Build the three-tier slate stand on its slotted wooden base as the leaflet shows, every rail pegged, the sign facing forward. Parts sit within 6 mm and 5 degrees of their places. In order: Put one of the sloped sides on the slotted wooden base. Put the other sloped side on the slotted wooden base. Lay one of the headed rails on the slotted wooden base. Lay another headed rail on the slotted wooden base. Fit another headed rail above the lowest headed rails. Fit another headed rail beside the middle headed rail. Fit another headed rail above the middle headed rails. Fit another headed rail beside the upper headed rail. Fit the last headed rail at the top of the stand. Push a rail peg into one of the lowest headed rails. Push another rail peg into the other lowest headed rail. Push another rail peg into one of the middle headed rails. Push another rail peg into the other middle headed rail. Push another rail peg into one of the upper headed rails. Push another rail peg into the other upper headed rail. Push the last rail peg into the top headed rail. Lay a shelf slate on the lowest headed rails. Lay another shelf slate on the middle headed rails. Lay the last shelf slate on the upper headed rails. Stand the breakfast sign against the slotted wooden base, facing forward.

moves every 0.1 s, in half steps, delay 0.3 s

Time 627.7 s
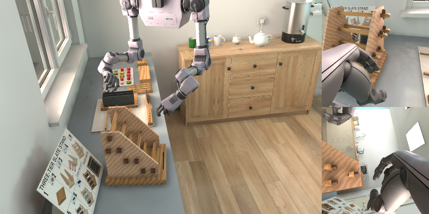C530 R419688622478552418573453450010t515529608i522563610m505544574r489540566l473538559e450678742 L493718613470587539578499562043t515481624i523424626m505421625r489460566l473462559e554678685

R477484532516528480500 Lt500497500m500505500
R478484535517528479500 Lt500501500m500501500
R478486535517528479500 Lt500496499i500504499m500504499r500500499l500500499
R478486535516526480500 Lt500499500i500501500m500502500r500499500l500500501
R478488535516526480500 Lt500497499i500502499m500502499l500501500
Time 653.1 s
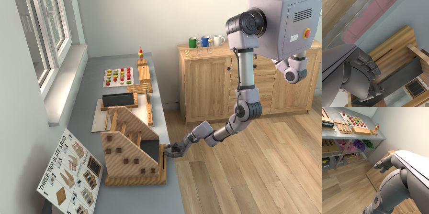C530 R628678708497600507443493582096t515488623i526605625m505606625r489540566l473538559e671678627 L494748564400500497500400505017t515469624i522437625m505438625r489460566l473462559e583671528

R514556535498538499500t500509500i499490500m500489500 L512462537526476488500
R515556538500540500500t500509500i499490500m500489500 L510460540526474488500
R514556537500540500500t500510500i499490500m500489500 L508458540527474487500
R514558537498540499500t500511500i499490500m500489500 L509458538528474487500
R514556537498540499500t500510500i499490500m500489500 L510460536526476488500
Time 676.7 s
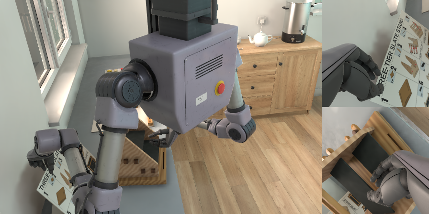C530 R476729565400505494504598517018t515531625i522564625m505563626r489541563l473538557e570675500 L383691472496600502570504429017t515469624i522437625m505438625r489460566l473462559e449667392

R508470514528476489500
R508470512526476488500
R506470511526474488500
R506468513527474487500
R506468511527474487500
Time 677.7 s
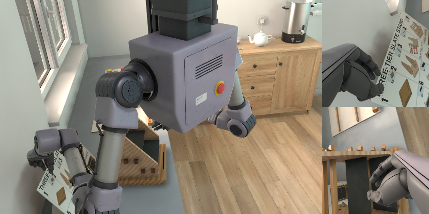C530 R481714571417539461506576564016t515531625i522563626m505563626r489541566l473537559e572675508 L383691472496600502570504429017t515469624i522437625m505438625r489460566l473462559e449667392

R505468510526474488500
R507470509527476487500
R505470508527476487500
R503470508526474488500
R503468508526474488500
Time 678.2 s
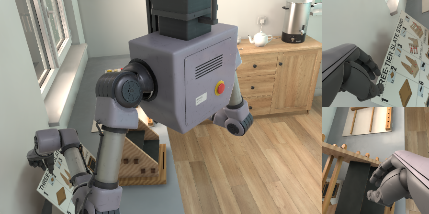C530 R483705574434560455495556583016t515531625i522563626m505563626r489541566l473537559e570675512 L383691472496600502570504429017t515469624i522437625m505438625r489460566l473462559e449667392

R505470508527476487500
R505470508527476487500
R506472507526476488500
R506470507526476488500
R504470506525476486500
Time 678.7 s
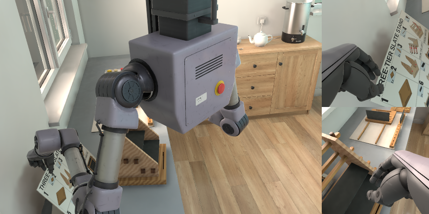C530 R486698576452578459481536591016t515531625i522563626m505563626r489541566l473537559e565676513 L383691472496600502570504429017t515469624i522437625m505438625r489460566l473462559e449667392

R503470508525474486500
R505472508527474487500 L500500500
R506472507526474488500
R507472505526476488500
R506470507527476487500
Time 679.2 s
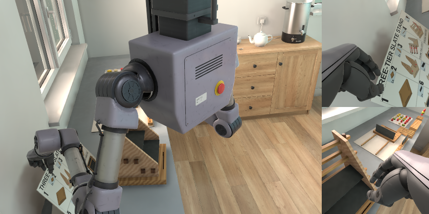C530 R488691578471591471463517591016t515531625i522563626m505563626r489541566l473537559e558677513 L383691472496600502570504429017t515469624i522437625m505438625r489460566l473462559e449667392

R506472507527476487500
R506472507527474487500
R507474505527474487500
R505476504523478490500
R505480504518482492500
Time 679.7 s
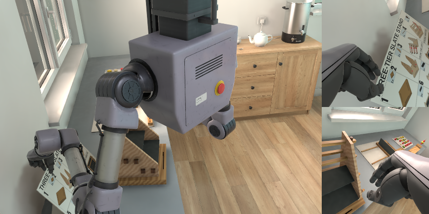C530 R490683581486599489444501583016t515531625i522563626m505563626r489541566l473537559e552678511 L383691472496600502570504429017t515469624i522437625m505438625r489460566l473462559e449667392

R503488503511490494500
hold
hold
hold
hold
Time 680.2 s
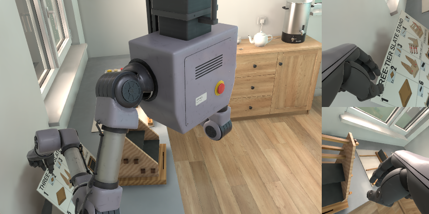C530 R492678583496600506430493571016t515531625i522563626m505563626r489541566l473537559e548678510 L383691472496600502570504429017t515469624i522437625m505438625r489460566l473462559e449667392

R500500500
hold
R503502499
hold
R500500500
hold
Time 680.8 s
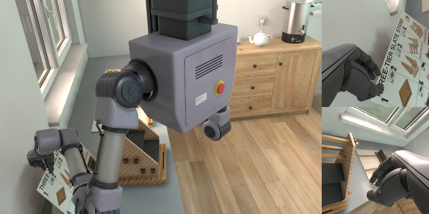C530 R492678583496600507429493570016t515531625i522563626m505563626r489541566l473537559e547678509 L383691472496600502570504429017t515469624i522437625m505438625r489460566l473462559e449667392

hold
B502499499
B506496495
B513491488
B521487482
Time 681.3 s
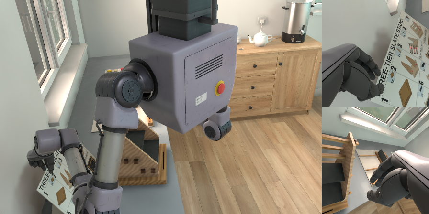C530 R492678583496600507429493570016t515531625i522563626m505563626r489541566l473537559e548678509 L383691472496600502570504429017t515469624i522437625m505438625r489460566l473462559e449667392

B528482476
B534478470
B538474465
B543471461
B548468457
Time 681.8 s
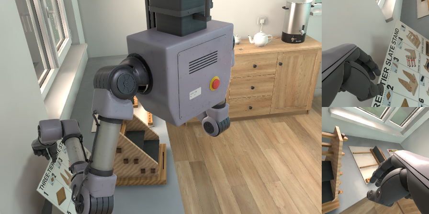C530 R497678595496600507434493575016t515531625i522563626m505563626r489541566l473537559e548678517 L381691492496600502566504425017t515469624i522437625m505438625r489460566l473462559e444667405

B553464453
B556462450
B558460447
B558460447
B560458446
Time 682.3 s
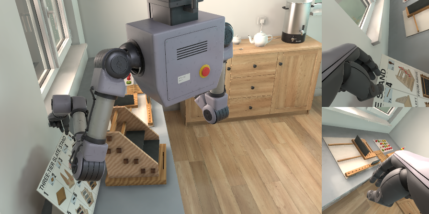C530 R511678622497600507445492583016t515531625i522563626m505563626r489541566l473537559e551678540 L382691536497600503555504416017t515469624i522437625m505438625r489460566l473462559e431667444

B560459446
B558460447
B557461448
B554462451
B551465454
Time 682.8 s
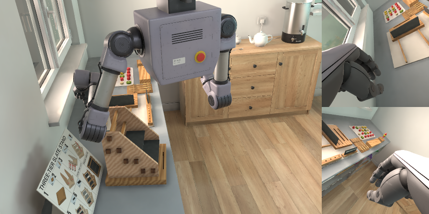C530 R540678661499600508464492593016t515531625i522563626m505563626r489541566l473537559e561678569 L396691604497600503535504407017t515469624i522437625m505438625r489460566l473462559e424667499

B546469458
B542473462
B537475467
B532479472
B525483477
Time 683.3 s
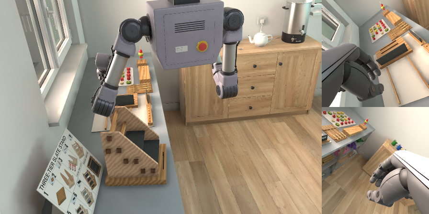C530 R566678685500600508479492597016t515531625i522563626m505563626r489541566l473537559e574678593 L415691651498600504520504402017t515469624i522437625m505438625r489460566l473462559e427667548

B518489484
B510494491
hold
hold
hold
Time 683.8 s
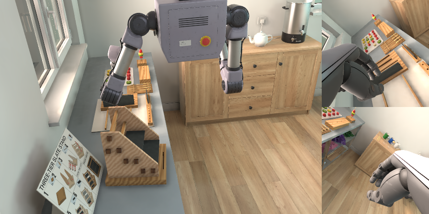C530 R585678697501600508489493599016t515531625i522563626m505563626r489541566l473537559e583678605 L431691679498600504510504401017t515469624i522437625m505438625r489460566l473462559e432667574

hold
hold
hold
L492516516
L483534534
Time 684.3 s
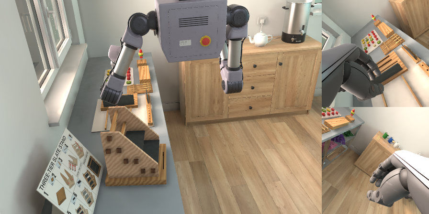C530 R585678697501600508489493599016t515531625i522563626m505563626r489541566l473537559e583678605 L431691679498600504510504401017t515469624i522437625m505438625r489460566l473462559e432667575

L475552555498500499500
L471564566498502499500
L468570573
L465572574
L466570573500500500500
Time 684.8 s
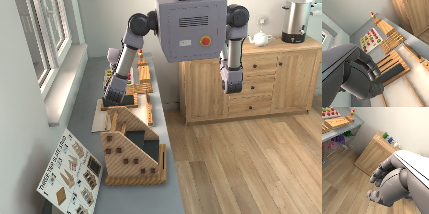C530 R585678697501600508489493599016t515531625i522563626m505563626r489541566l473537559e583678605 L427699688499600503510503401017t515469624i522437625m505438625r489460566l473462559e435670582

L466572573498502499500
L466570573
L467566569
L472554556499500502500
L481538540
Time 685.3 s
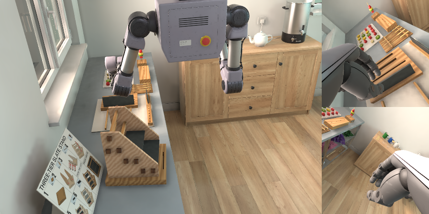C530 R585678697501600508489493599016t515531625i522563626m505563626r489541566l473537559e583678605 L418718707500600501508501400017t515469624i522437625m505438625r489460566l473462559e441673602

L490520520
hold
hold
L500500500
L500504500
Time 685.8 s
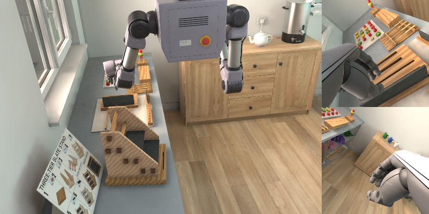C530 R585678697501600508489493599016t515531625i522563626m505563626r489541566l473537559e583678605 L413729718500600501508501400017t515469624i522437625m505438625r489460566l473462559e443670619

L497524501
L498550499
L500564500501500498500
L502566501
L500554500
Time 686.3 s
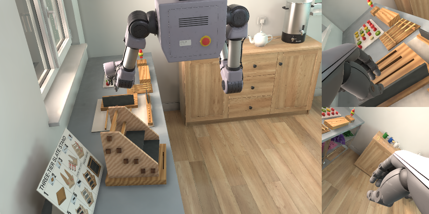C530 R585678697501600508489493599016t515531625i522563626m505563626r489541566l473537559e583678605 L412731718499600501508501400017t515469624i522437625m505438625r489460566l473462559e444670620

L500538500
L500520500
hold
hold
hold
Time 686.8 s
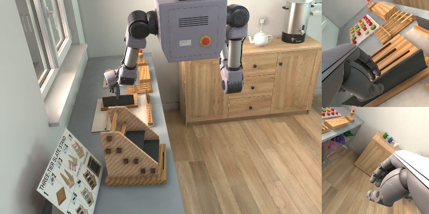C530 R585678697501600508489493599016t515531625i522563626m505563626r489541566l473537559e583678605 L412746718500600501508501400017t515469624i522437625m505438625r489460566l473462559e446668626

hold
hold
L499500497
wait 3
Li500501500m500502500
Lt500497500i500504500m500505500
Lm500505500
Lt500497501i500504500m500505500
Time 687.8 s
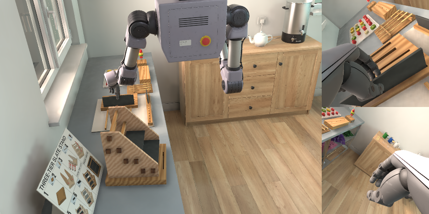C530 R585678697501600508489493599016t515531625i522563626m505563626r489541566l473537559e583678605 L412746718500600501508501400017t515469624i522437625m505438625r489460566l473462559e446668626

Lt500497501i500504500m500505500
Lt500496500i500504500m500505500
Lt500494500i500505500m500505500
Lt500494500i500505500
Lt500499500i500505500m500501499
